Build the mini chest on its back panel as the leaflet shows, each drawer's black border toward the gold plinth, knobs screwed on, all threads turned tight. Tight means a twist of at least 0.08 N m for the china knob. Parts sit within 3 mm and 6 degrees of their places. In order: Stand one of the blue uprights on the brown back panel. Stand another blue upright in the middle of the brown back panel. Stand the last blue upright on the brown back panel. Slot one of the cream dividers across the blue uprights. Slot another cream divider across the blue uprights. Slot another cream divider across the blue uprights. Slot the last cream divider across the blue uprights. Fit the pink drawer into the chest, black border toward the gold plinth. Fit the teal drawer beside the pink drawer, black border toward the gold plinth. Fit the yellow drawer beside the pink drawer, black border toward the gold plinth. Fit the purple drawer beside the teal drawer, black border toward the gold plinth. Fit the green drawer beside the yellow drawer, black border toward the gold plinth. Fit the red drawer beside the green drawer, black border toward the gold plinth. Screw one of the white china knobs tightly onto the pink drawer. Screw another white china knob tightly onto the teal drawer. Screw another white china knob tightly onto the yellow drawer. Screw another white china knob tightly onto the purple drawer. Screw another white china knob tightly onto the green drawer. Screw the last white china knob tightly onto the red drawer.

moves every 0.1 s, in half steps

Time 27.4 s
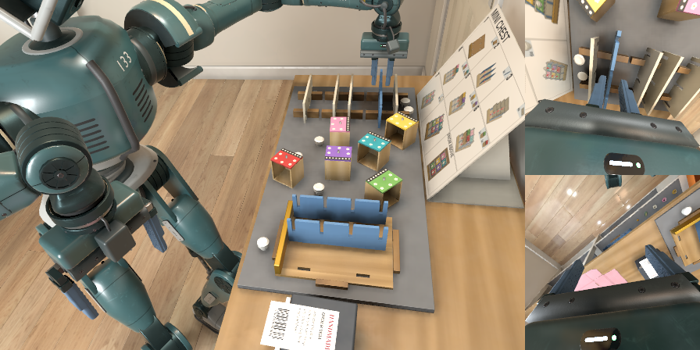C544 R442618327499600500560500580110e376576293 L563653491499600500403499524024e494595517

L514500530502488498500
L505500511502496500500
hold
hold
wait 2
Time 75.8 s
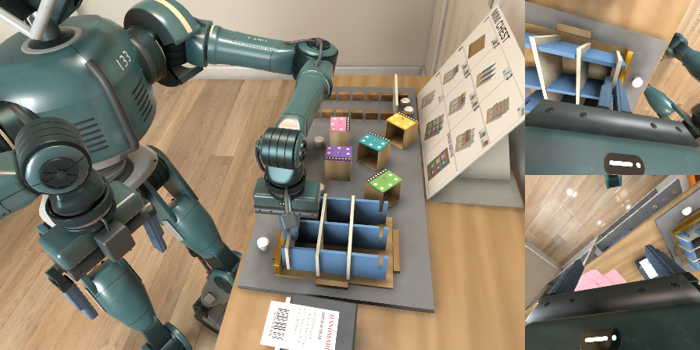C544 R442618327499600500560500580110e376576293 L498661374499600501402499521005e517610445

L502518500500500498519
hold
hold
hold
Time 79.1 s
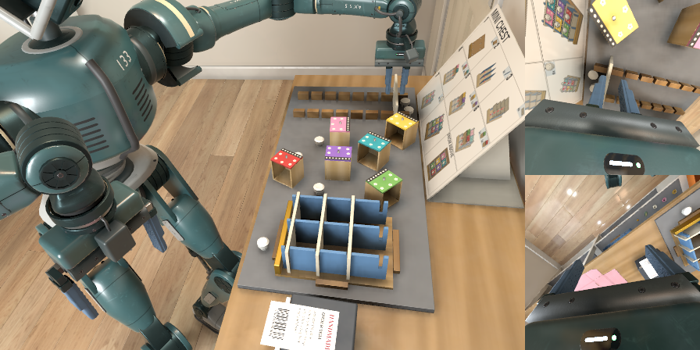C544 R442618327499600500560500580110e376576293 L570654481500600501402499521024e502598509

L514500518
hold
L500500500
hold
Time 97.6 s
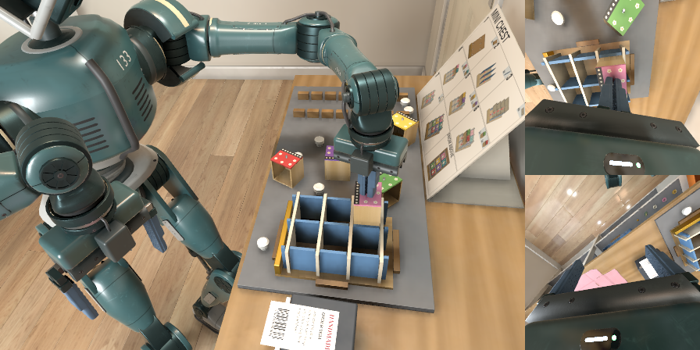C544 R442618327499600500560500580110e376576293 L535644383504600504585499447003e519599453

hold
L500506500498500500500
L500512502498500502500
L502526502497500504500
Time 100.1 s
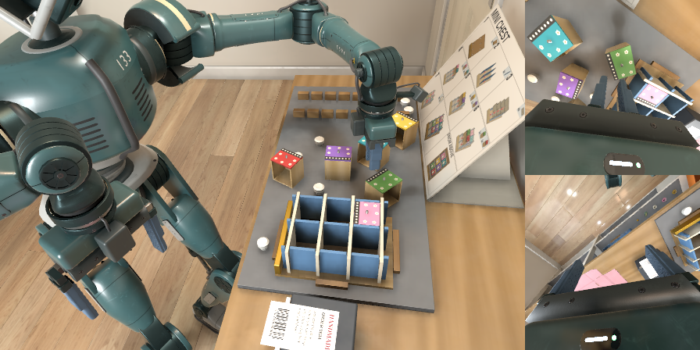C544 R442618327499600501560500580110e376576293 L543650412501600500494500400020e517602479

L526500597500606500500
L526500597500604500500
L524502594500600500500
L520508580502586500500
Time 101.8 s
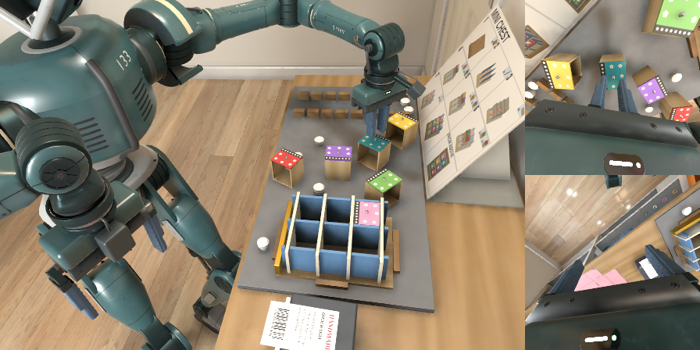C544 R442618327499600500560500580110e376576293 L550654440500600500412500453020e508600501

L499520496
L498526498
L498524500
L500514500
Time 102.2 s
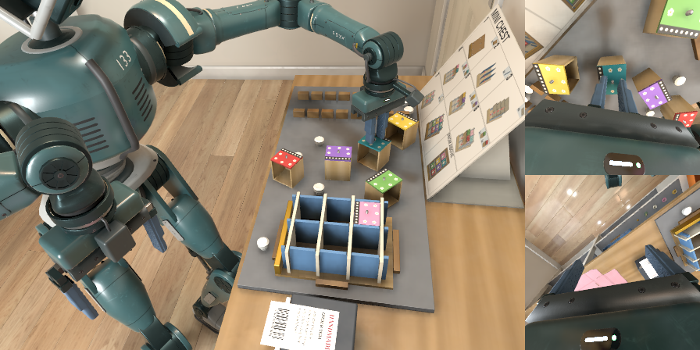C544 R442618327499600500560500580110e376576293 L549659439500600500412500453020e508601501

hold
L500502500
L500500500500500500480
L500500500
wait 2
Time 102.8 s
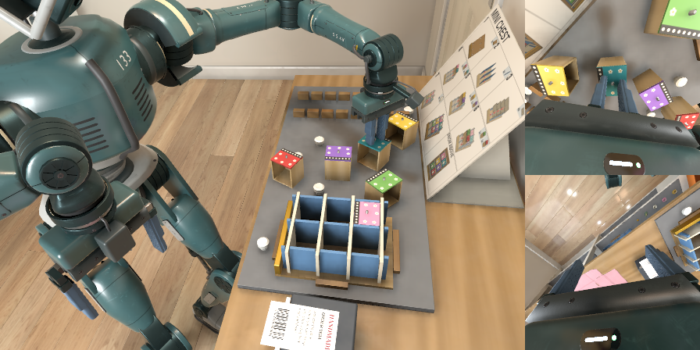C544 R442618327499600500560500580110e376576293 L550659439500600500412500453020e508601500

hold
hold
hold
hold
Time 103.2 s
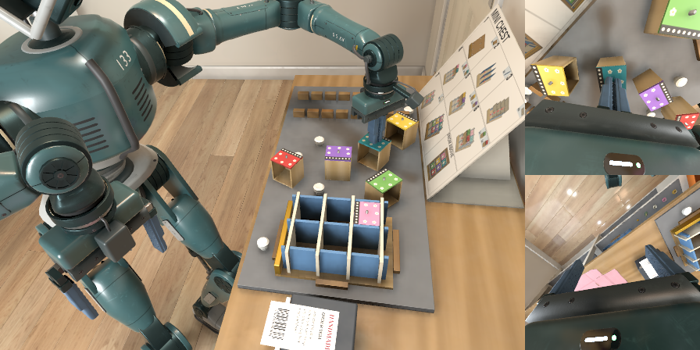C544 R442618327499600500560500580110e376576293 L550659439500600500412500453003e508601500

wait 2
L500490500
L500476500
L500446500
L500420500e502474502
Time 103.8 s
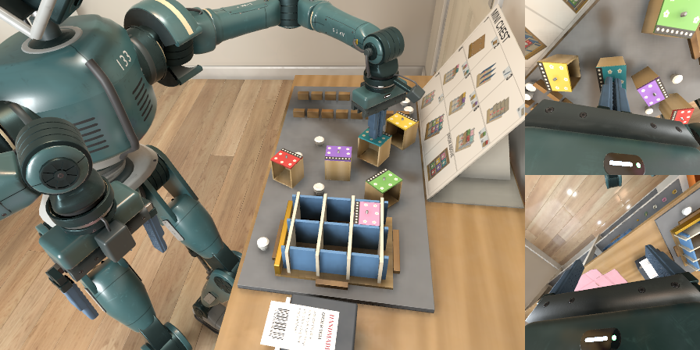C544 R442618327499600500560500580110e376576293 L550654439500600500412500453003e508600501

L500406500
L500408500
L497436494500496500500
L494464483500486502500
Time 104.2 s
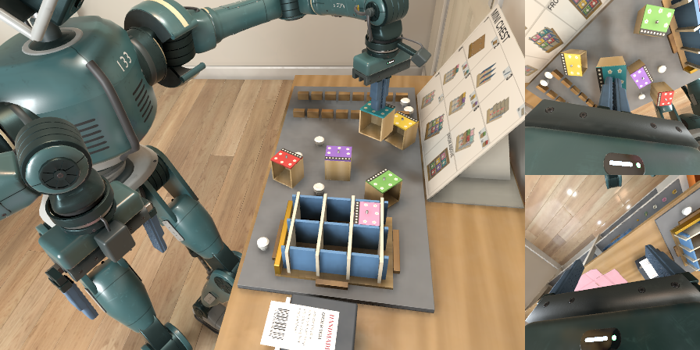C544 R442618327499600500560500580110e376576293 L550636439500600500412500452003e509595499

L487484457500464502500
L481496430498440502500
L474500407498420502500
L470500393499406504500
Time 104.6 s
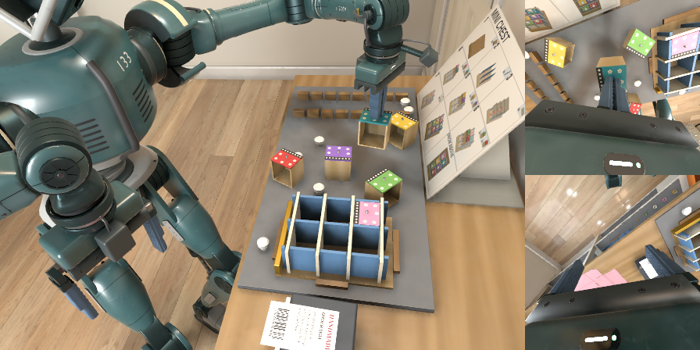C544 R442618327499600500560500580110e376576293 L546633425499600499440498420003e514595490

L467500385497402504500
L467500385496400502500
L467500385496400501500
L469500385496400501500
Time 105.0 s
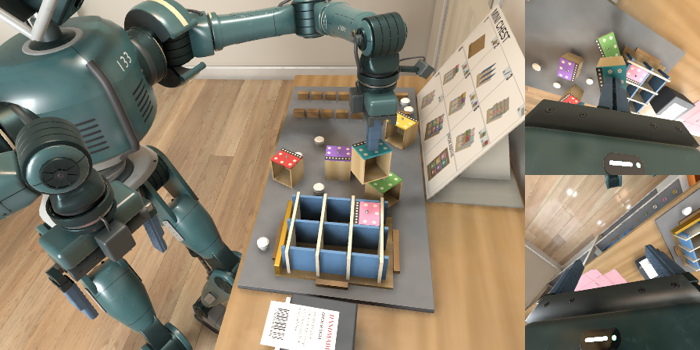C544 R442618327499600500560500580110e376576293 L539634400500600496510496401003e519596471

L470500387496400501500
L470500391496402501500
L474500403496412499500
L480504418496428499500
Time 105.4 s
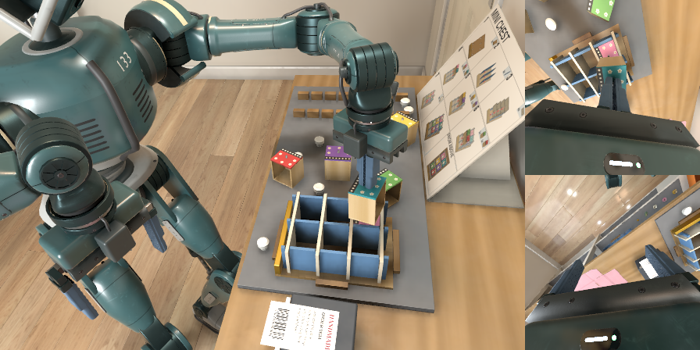C544 R442618327499600500560500580110e376576293 L533634376504600495572494431003e519595450

L487512447498454498500
L493520475500476498500
L497524492500490500500
L500522498
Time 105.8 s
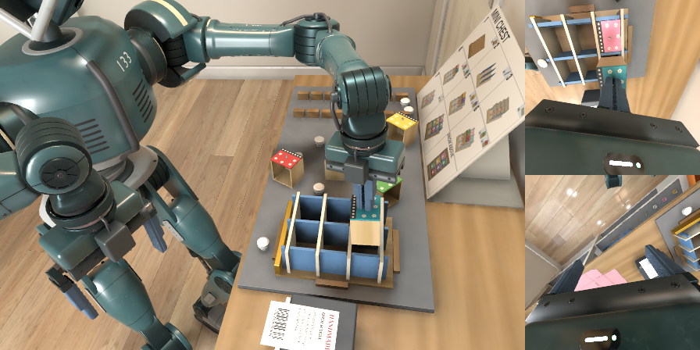C544 R442618327499600500560500580110e376576293 L531638368506600495586492450003e518597443

L500514500
L500508500
hold
hold
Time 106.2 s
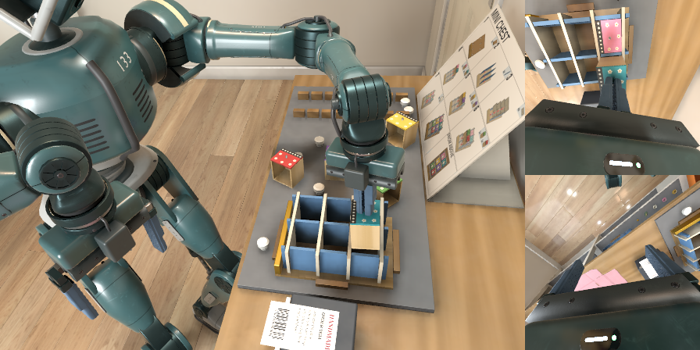C544 R442618327499600500560500580110e376576293 L531640368506600495586492450003e518598444

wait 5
L500502500
hold
L502504498
L502504498
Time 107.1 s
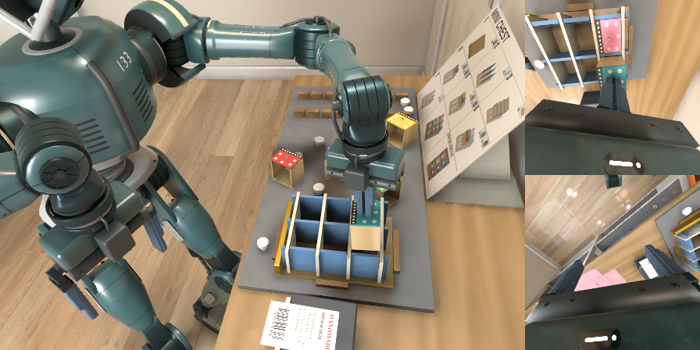C544 R442618327499600500560500580110e376576293 L531640368506600495586492450003e518598443

L500504498
L500504500
L498506502
L499506504
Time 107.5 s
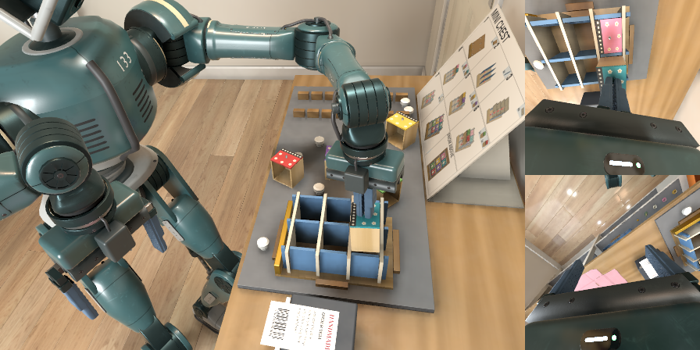C544 R442618327499600500560500580110e376576293 L531641368506600495586492450003e518599443

L498506502
L500508500
L504510498502498504500
L503508496505500505500
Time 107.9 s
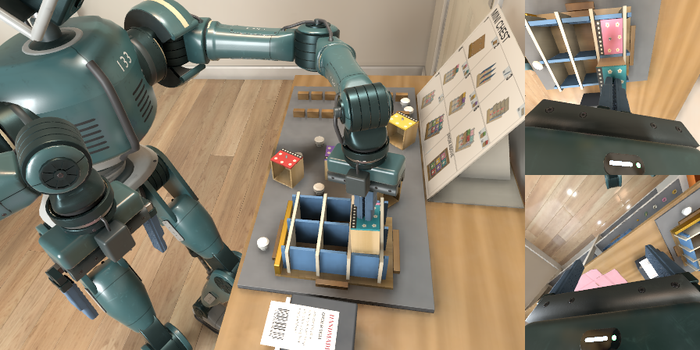C544 R442618327499600500560500580110e376576293 L531643368504600496587494451003e518599443

L501504496504500503500
hold
hold
hold
L502506500500500502500
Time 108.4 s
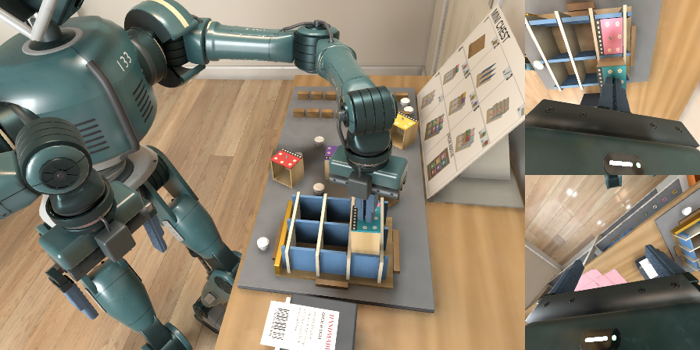C544 R442618327499600500560500580110e376576293 L531644368503600498587496450003e518599442

L502514498502500504500
L502528498504500503500
L502542498504500503500
L502552500
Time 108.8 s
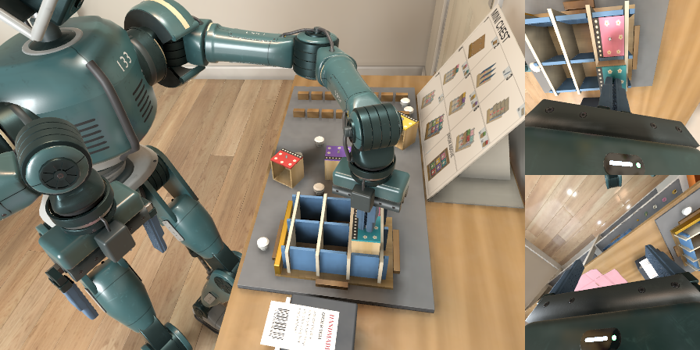C544 R442618327499600500560500580110e376576293 L532651367500600501587500450003e517602440

L502552500
L502540500
L500524500500500500517
L500510500
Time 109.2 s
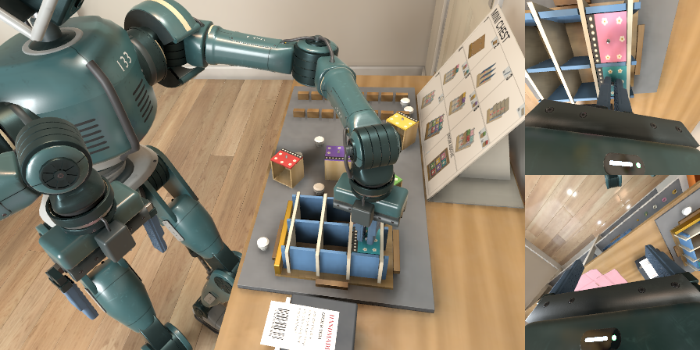C544 R442618327499600500560500580110e376576293 L532658367500600501587500450008e516606440

hold
hold
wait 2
L500488500
L500474500
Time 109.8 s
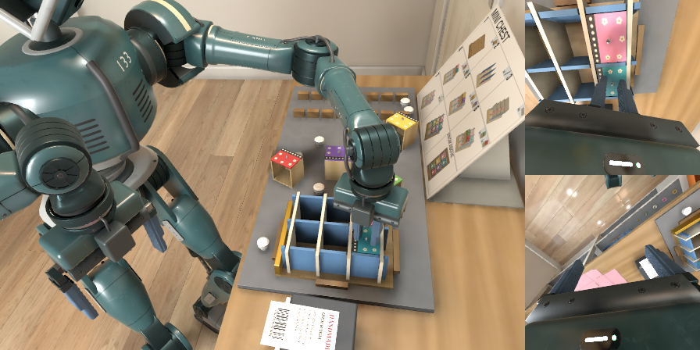C544 R442618327499600500560500580110e376576293 L532658367500600501587500450020e516605440

L501462504
L503462510
L514476530500494500500
L523490558500490500500
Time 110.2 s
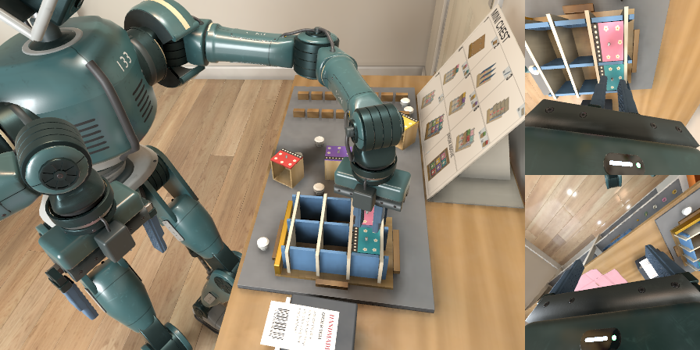C544 R442618327499600500560500580110e376576293 L532651369500600500587500451020e518602443

L535500584500486500500e512496581
L543502603500482502500e510492594
L547500613500480502500e503498600
L547500615500480500500e496498599
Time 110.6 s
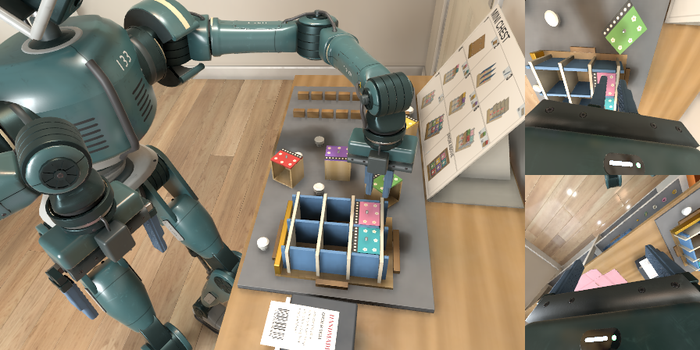C544 R442618327499600500560500580110e376576293 L542650392500600500593500463020e519602462

L549500615500480500500
L549502617500480500500
L549502615500482500500
L549500615500482500500
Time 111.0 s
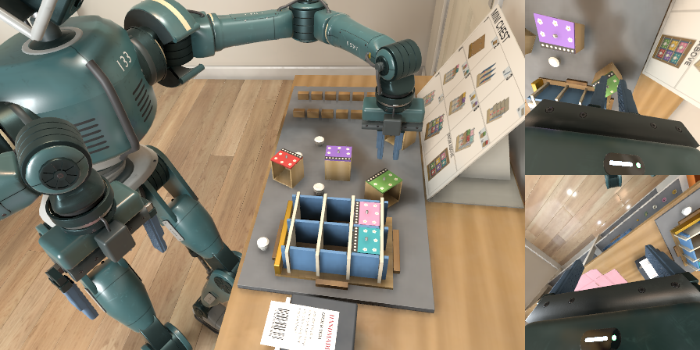C544 R442618327499600500560500580110e376576293 L552650417500600500597500477020e516601482

L549500615500480500500
L547502615500480500500
L547504613500480500500
L544506605500482500500
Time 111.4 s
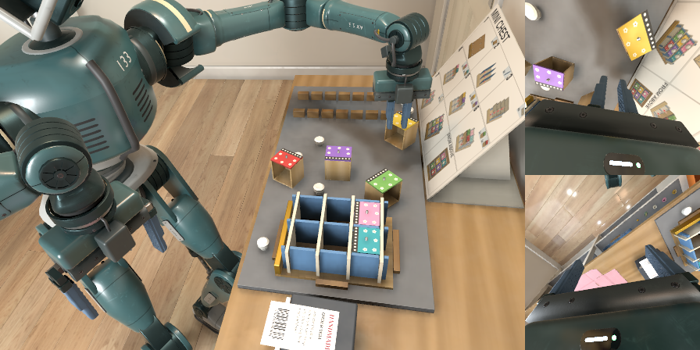C544 R442618327499600500560500580110e376576293 L562651442500600499600500492020e510600496

L535510582500486500500
L525512557500490500500
L514512530
L503512510502498500500
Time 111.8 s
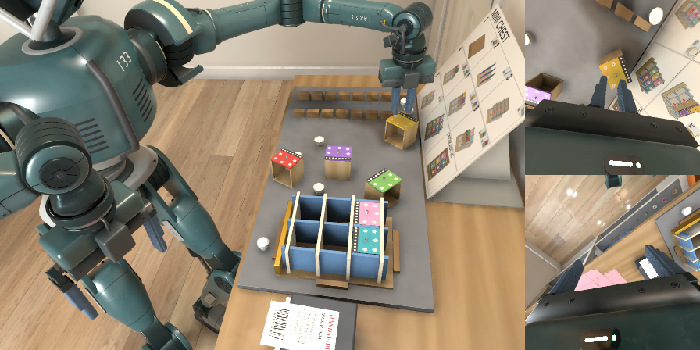C544 R442618327499600500560500580110e376576293 L568653456500600499600500500020e508600501

L500508500
L500504498
hold
hold
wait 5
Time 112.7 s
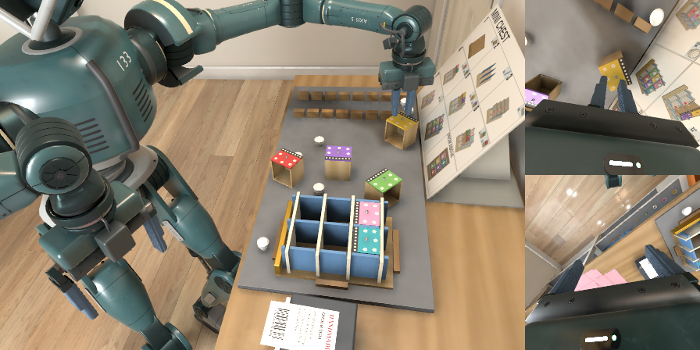C544 R442618327499600500560500580110e376576293 L568654456500600500600500500020e508600500

L506500503
L511502505
L508512503
L504524503
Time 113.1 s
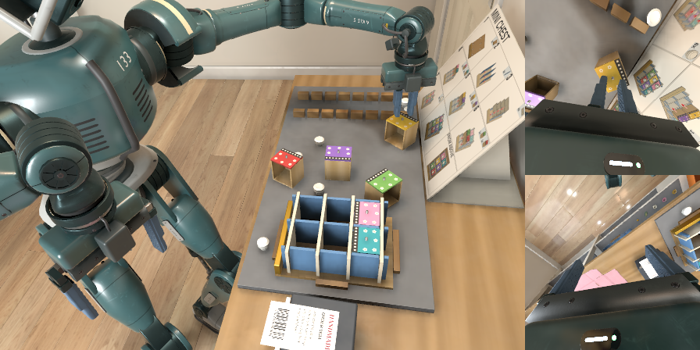C544 R442618327499600500560500580110e376576293 L569656457500600500600500500020e508600500

L502526502
L500520500
L500510500
hold
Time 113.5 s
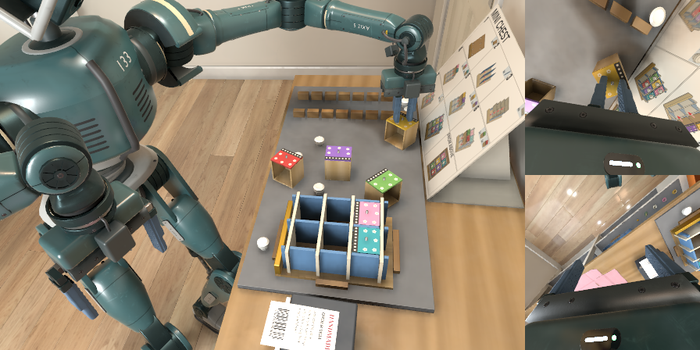C544 R442618327499600500560500580110e376576293 L569659457500600500600500500020e508601499

L500500500
L500500500500500500480
hold
hold
hold
